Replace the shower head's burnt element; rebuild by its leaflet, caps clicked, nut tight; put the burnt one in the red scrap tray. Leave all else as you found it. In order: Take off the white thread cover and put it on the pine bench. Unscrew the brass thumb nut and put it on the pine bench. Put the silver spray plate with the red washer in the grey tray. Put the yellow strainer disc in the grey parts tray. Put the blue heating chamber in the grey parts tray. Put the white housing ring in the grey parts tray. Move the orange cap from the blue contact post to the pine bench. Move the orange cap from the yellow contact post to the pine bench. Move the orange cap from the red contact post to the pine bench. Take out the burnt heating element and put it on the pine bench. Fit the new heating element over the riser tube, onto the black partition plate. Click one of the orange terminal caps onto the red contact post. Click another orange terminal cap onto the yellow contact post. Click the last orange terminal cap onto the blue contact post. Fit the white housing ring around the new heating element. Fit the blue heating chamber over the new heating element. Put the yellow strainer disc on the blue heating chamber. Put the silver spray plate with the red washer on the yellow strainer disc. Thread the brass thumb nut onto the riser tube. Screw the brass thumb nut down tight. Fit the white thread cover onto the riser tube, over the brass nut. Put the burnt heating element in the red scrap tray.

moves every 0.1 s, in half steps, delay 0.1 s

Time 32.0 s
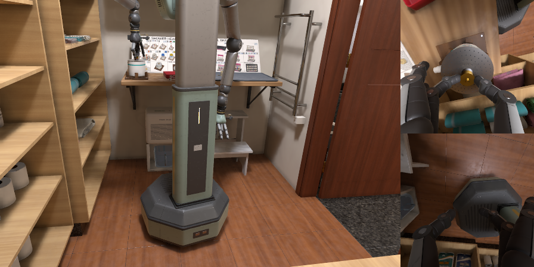C522 R539668684494600497540499408043t500469645i523602629m500530647r477602629e556522695 L393548734500600500493500400023t500521645i523422645m500481646r477416643e363448674

L502498498500454500500t500501500m500501500r500499500
L502498498500484500500m500499500
hold
Lt500501500r500501500
Lt500501500i500498499m500499500r500499500
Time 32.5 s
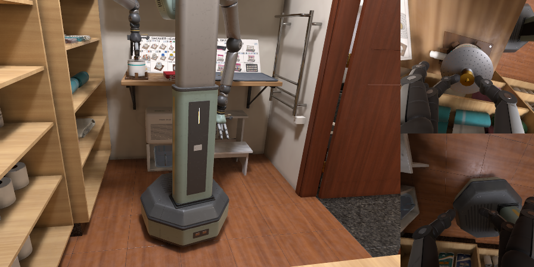C522 R539668684494600497540500408043t500469645i523602629m500530647r477602629e556522694 L393548734500600500533500405027t500523645i523422645m500479647r477415643e362450673

Lt500504500i500495498m500496500r500498499
Lt500505500r500496498
Lt500503500i500495497r500496498
L498500498i500489493r500492494
Li500485490r500490493
L498498496r500492494
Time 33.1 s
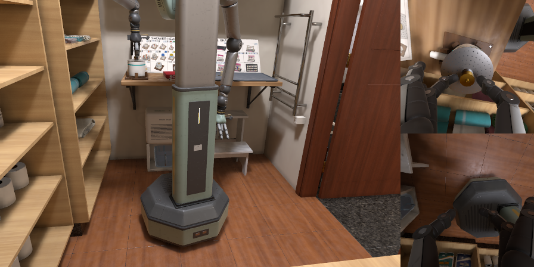C522 R539668684494600497540499408043t500469645i523602629m500530647r477602629e556522694 L393548734500600500532500405035t500527645i523415642m500475647r477412640e362450673

Li500489492r500488490
Li500493494r500491493
L500498498500508500500r500492493
L500498498500546500500r500494494e505486507
L500498498502584500500r500497497
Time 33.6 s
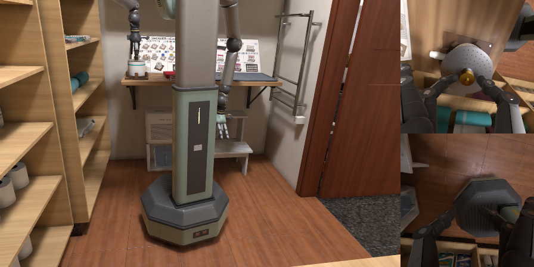C522 R539668684494600497540500408043t500469645i523602629m500530647r477602629e556522694 L393548734500600500530500405035t500527645i523399630m500475647r477400632e362450673

L500498498502602500500
L498500498500606500500e509478511
L500498500500608500500
L500498498500608500500
L500498498500606498500e509476509
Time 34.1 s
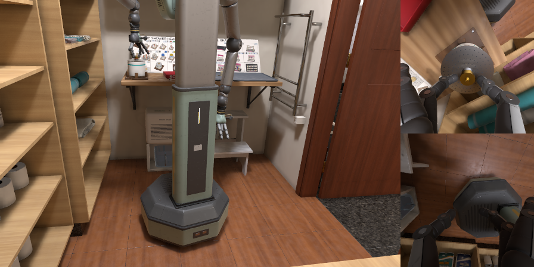C522 R539668684494600497540500408043t500469645i523602629m500530647r477602629e556522694 L393548735500600500442500418035t500527645i523398629m500475647r477397629e364444675

L500498498502604498500
L500498498502606500500e511472509
L500498498500606500500
L500498498500606500500
L500498498500606498500
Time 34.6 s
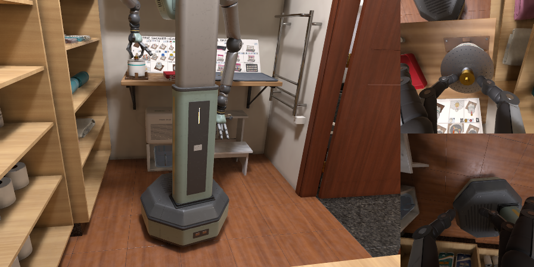C522 R539668684494600497540499408043t500469645i523602629m500530647r477602629e556522695 L393548735500600500400500506035t500527645i523398629m500475647r477397629e366437677

L500498498502606498500e509490507
L500498496502604500500e502506502
L500498496502604500500
L502500498500606498500e502502502
L502498498500608498500
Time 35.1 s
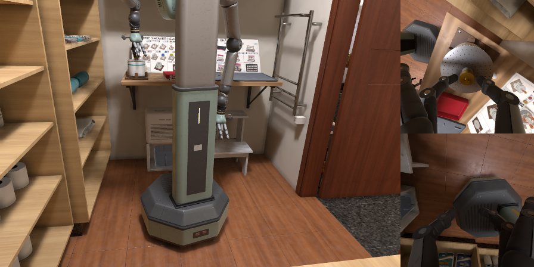C522 R539668684494600497540499408043t500469645i523602629m500530647r477602629e556522694 L393548735500600500452500588035t500527645i523398629m500475647r477397629e368434678

L500498496500606500500e502502502
L500498496502604500500e496506498
L500500496502604500500e500500500
L500498496502608498500e502504502
L500498496500608498500
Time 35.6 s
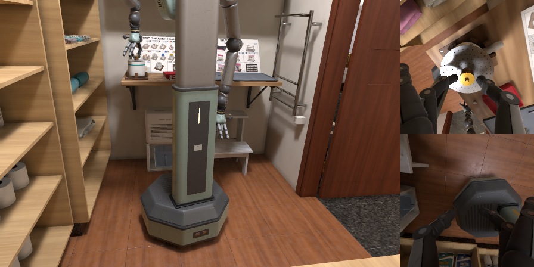C522 R539668684494600497540499408043t500469645i523602629m500530647r477602629e556522695 L393548734500600500549500587035t500527645i523398629m500475647r477397629e368434678

L498498496500604500500e502502502
L500498496502606500500t500498500m500502500
L498500496502606498500t500495500m500506500e500502500
L498498498500600500500
L498498496500566500500t500495500m500506500
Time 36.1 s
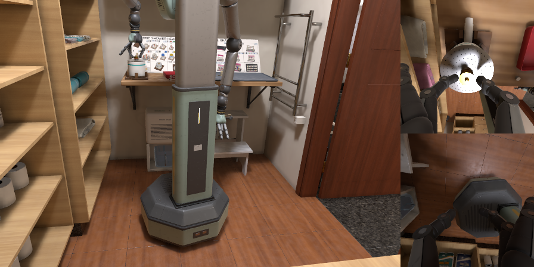C522 R539668684494600497540500408043t500469645i523602629m500530647r477602629e556522694 L393548734500600500600500504032t500526645i523398629m500476647r477397629e368434678

L502496498502520500500t500495500m500501500
L502498498500462500500t500497499i500501501m500507498r500501501
L502498498500416500500t500493498i500505504m500514495r500505504
L500500500500396500500t500491496i500506505m500520492r500506505
L500498500500394500500i500506505m500518493r500506505
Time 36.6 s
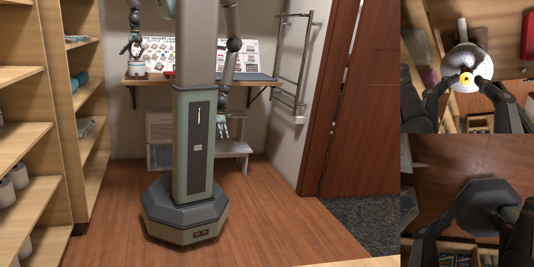C522 R539668684494600497540500408043t500469645i523602629m500530647r477602629e556522694 L393548734500600500600500507025t500522645i523399630m500480647r477398630e367435678

L502498500500396500500t500490497i500506505m500518494r500506505
L502498500500394502500i500507505r500506505
L500498500498394502500t500490497i500507505m500517494r500507505e498522500
L500498500500394500500i500507504r500507504e496514498
L500498500500396500500i500507504r500507504
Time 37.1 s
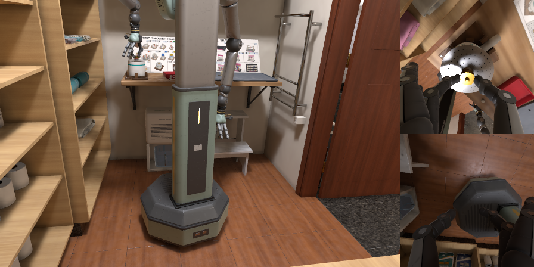C522 R539668684494600497540500408043t500469645i523602629m500530647r477602629e556522695 L393548734500600499547501589023t500521645i523409638m500481647r477407637e365442676

L498498500500394500500i500507504r500507504
L498498500500394500500i500507504r500507504
L498498500500394502500i500507503r500507504
L498498500498394502500e502510498
L498498498498392500500e503494506
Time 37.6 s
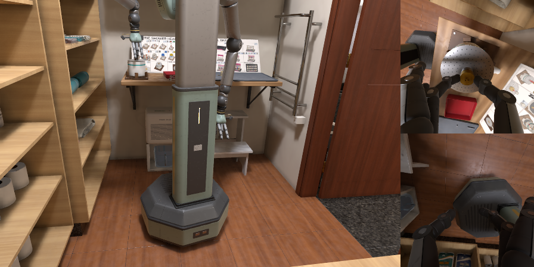C522 R539668684494600497540500408043t500469645i523602629m500530647r477602629e556522694 L393548734500600500450500587023t500521645i523419644m500481647r477418643e363448674

L498498498500392500500e500494500
L498498498500396502500
L498498498500394500500e500500500
L498498496500392500500e500496500
L498498496498394500500e502498502
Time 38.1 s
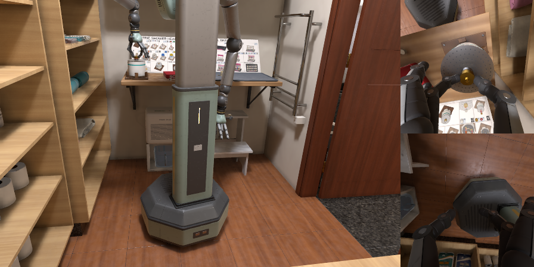C522 R539668684494600497540499408043t500469645i523602629m500530647r477602629e556522695 L393548735500600500400500503023t500521645i523422644m500481647r477421645e362448674

L498498496498394500500e502504502
L498498496500396502500e502498502
L500498496500394502500e502500500
L500498496500394500500e502496502
L500498496500394500500
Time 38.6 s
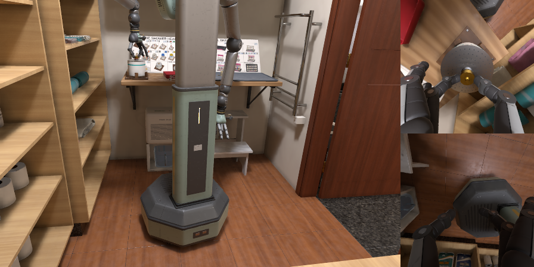C522 R539668684494600497540499408043t500469645i523602629m500530647r477602629e556522694 L393548734499600500444500417023t500521645i523422644m500481647r477421645e362448674

L500498496498392500500e504502504
L500498496498400500500t500493498i500501501m500514496r500501500e504498502
L502498496500436500500t500498500i500501500m500505499r500501500
L500498496500472500500t500501500i500500499m500499500r500499500
L500500496500492500500i500499500r500499500
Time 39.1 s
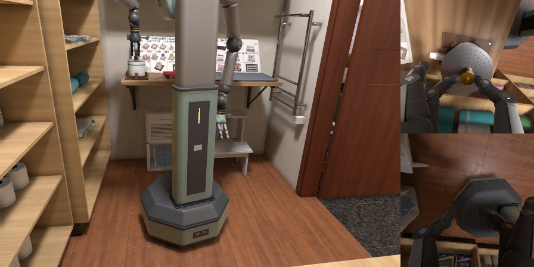C522 R539668684494600497540499408043t500469645i523602629m500530647r477602629e556522694 L393548734500600500529500404023t500521645i523422645m500480647r477422645e362448673

Lt500501500i500499500m500499500
Lt500501500
Lt500503500i500499499m500497500r500499499
Lt500505500i500491496m500495500r500492495
L500498498500506500500t500504500i500484491m500495499r500487492
L500498498500540500500i500484490m500498500r500486492e505486505
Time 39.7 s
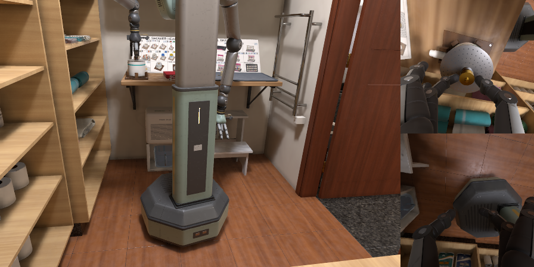C522 R539668684494600497540499408043t500469645i523602629m500530647r477602629e556522694 L393548734500600500532500405031t500524645i523419643m500476647r477419644e362449673

L500498498502582500500i500487491r500487491
L500496498502602500500i500490492r500489492
L500498498500606498500r500495495e507476509
L498498500500606498500i500496497r500493494
L498498498500606500500r500496496
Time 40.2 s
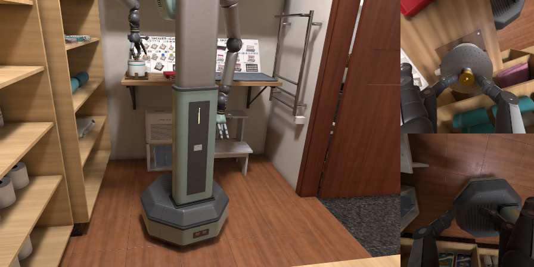C522 R539668684494600497540499408043t500469645i523602629m500530647r477602629e556522695 L393548734500600500462500408035t500527645i523400631m500474647r477402633e363444675

L500498498502606500500i500499499e511474509
L500498498502606500500r500498498
L500498498500604500500
L502498498500604498500
L502498500500608498500i500498498
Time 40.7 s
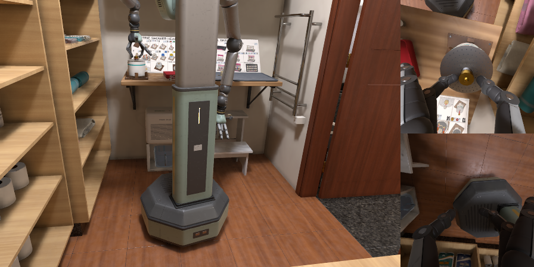C522 R539668684494600497540500408043t500469645i523602629m500530647r477602629e556522695 L392548734500600500401500483035t500527645i523401632m500474647r477398629e366437677

L500498498502606500500e509488507
L500498498502606500500e502500502
L500498498500606500500i500498498
L502500498500604498500e502502502
L502498498502606498500i500495496e496508498
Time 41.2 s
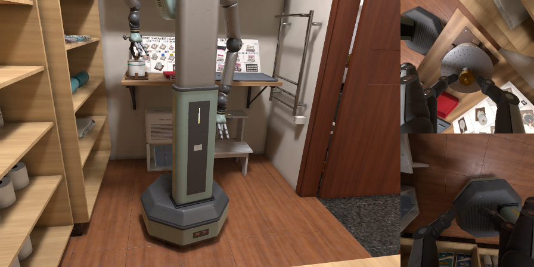C522 R539668684494600497540500408043t500469645i523602629m500530647r477602629e556522694 L393548735500600500434500575035t500527645i523402634m500474647r477397629e368434678

L500500496502606500500e502504502
L500498496502606500500e502504502
L502498496500606500500e502502502
L500498496500606500500i500498498e502504502
L502498498502608498500
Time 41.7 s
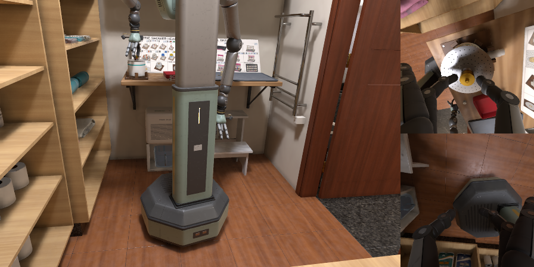C522 R539668684494600497540499408043t500469645i523602629m500530647r477602629e556522695 L393548734500600499528501596035t500527645i523399631m500474647r477397629e367434678

L500498496502606498500e500498500
L500498496500606500500i500497498e502502502
L498500496500604500500t500498500i500498498m500503500e502502502
L498498498502604500500t500495500m500506500
L498498496502600500500
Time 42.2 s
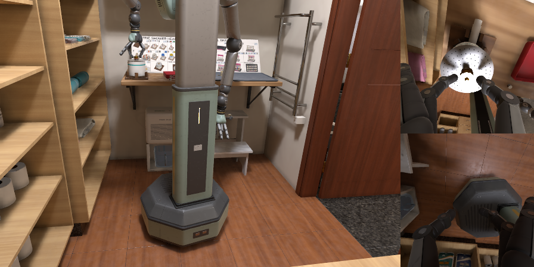C522 R539668684494600497540499408043t500469645i523602629m500530647r477602629e556522694 L393548734500600500597500526035t500527645i523398630m500475647r477397629e368434678

L502498496500568498500t500495500m500506500
Lt500495500m500501499
L500498498500468500500t500495500
L500498498500420502500t500498499m500506498
L500498498500398502500t500495498i500503503m500514496r500504503
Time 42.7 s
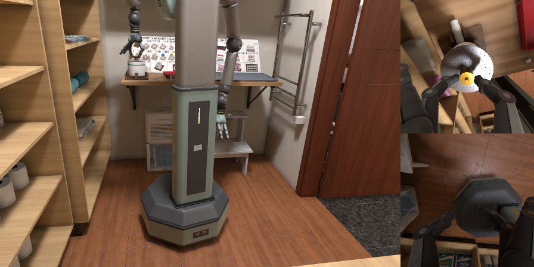C522 R539668684494600497540500408043t500469645i523602629m500530647r477602629e556522694 L393548734500600500599500487026t500521645i523398629m500477647r477397629e369432678

L500498500500394500500t500491496i500506505m500520493r500506505
L500498500500394500500t500489496m500520493r500506505
L500498500500396500500i500506505m500518493r500506505
L500498500500396500500i500506505m500518494r500506505
L500498500500394500500i500507505r500507505
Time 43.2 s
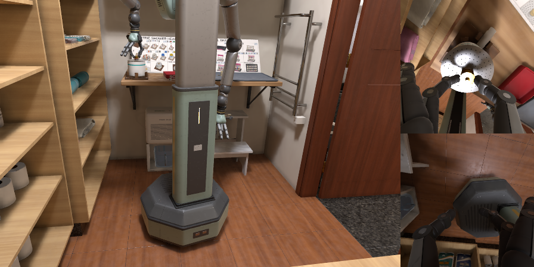C522 R539668684494600497540499408043t500469645i523602629m500530647r477602629e556522694 L393548734500600500565500576024t500521645i523403634m500480647r477404634e365439676

L500498500498394502500i500507505r500507504e498522502
L498498500498392502500r500507504
L498498500500394502500i500505503r500507504
L498498500500392500500i500503502r500507504
L498498498500392500500r500507504e498510498
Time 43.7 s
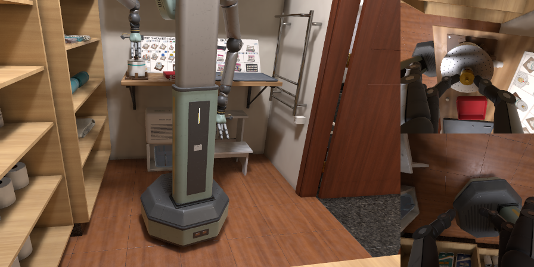C522 R539668684494600497540499408043t500469645i523602629m500530647r477602629e556522695 L393548734500600500471500596024t500521645i523411640m500480647r477413641e363446675

L496498498500394500500i500502501r500506503e500498502
L498498498500394502500
L498498498498394502500e504502502
L498498496500396500500i500502501r500502501e500498500
L498498496500394500500e500494500
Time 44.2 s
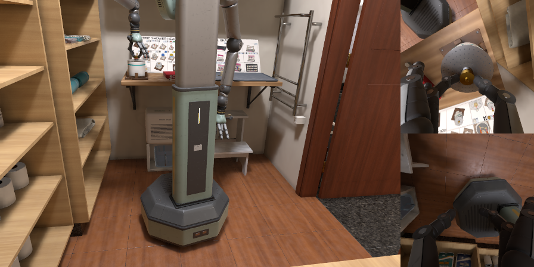C522 R539668684494600497540500408043t500469645i523602629m500530647r477602629e556522695 L393548735500600500403500525024t500521645i523415642m500480647r477421645e363448674

L498498496500392500500
L498498496498394500500e502496500
L498498496498396500500i500502501
L500498496500394502500e502502502
L501498494500392502500e502498502
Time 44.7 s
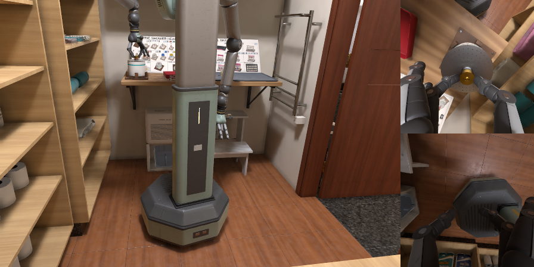C522 R539668684494600497540499408043t500469645i523602629m500530647r477602629e556522695 L392548734500600500435500424024t500521645i523417643m500480647r477422645e362448673

L500498496500394500500e502496502
L502498496498394500500e505498507
L502498496498398500500t500492497i500501500m500515495
L502498496500432500500t500497499m500506498
L500498496500468500500t500501500i500499500m500499500
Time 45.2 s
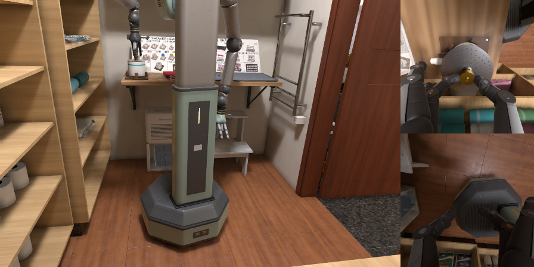C522 R539668684494600497540499408043t500469645i523602629m500530647r477602629e556522695 L392547734500600500525500403024t500521645i523419644m500480647r477423645e362449673

Li500499500
Lt500501500
Lt500501500m500499500
Lt500503500m500498500
Lt500505500i500494497m500496500r500493496
Li500489493m500497499r500486492
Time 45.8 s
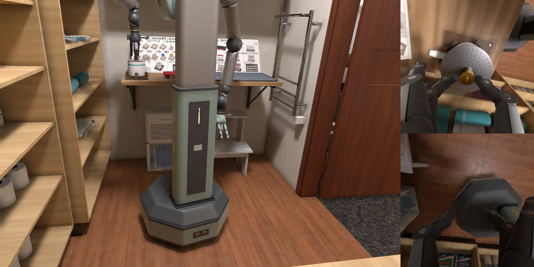C522 R539668684494600497540499408043t500469645i523602629m500530647r477602629e556522695 L393547734500600500532500405029t500523645i523418644m500477647r477423645e362449673

L500498498502524500500t500503500r500481488
L500498498502566500500i500488490m500500499r500484490e504482504
L500498498500596500500i500488490r500488491
L500498500500606500500r500493494
L500500500500608498500r500496496e509474511
